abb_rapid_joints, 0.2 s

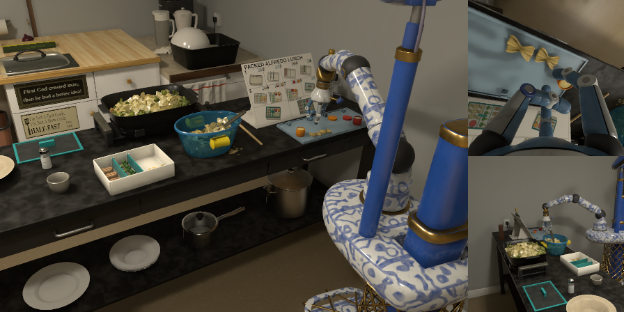R joints 0 51 -18 62 20 72 -112, 644 -70 910, -2 9 -100, -5 99 9, 31, tips 0 29 102, 18 10 146, -19 11 146. Torso joints 495. Base. Camera -831 864 1690, 81 -30 -50, -34 -94 2
MoveAbsJ [-0.3,51.0,-18.3,61.6,19.8,71.9,-111.5], vmax, fine, tool0;
g_MoveTo 31.4;
Set_thumb [0.0,28.8,101.9];
Set_index [17.9,10.4,146.2];
Set_middle [-18.6,10.9,146.4];
Set_torso [495.2];
Set_base [0.0,0.0,0.0];

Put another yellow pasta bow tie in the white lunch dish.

MoveAbsJ [-0.8,51.0,-19.5,66.6,21.3,67.5,-113.5], vmax, fine, tool0;
g_MoveTo 31.5;
Set_index [17.6,10.3,146.1];
Set_middle [-18.5,10.9,146.4];
Set_base [-0.2,-0.3,0.0];
